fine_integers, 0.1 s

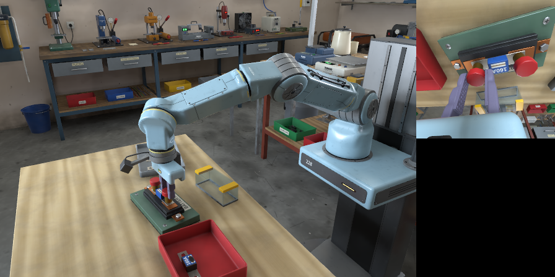R 745 28 932, 0 0 -100, 14 -99 0, 28. Base. Camera 946 729 1399, -38 -82 -42, -90 43 -2
74494,2779,93186,-31303,-2201,-67,2795,0,0,0

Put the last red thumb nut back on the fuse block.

74457,2827,92789,-31276,-2174,49,0,0,8,0
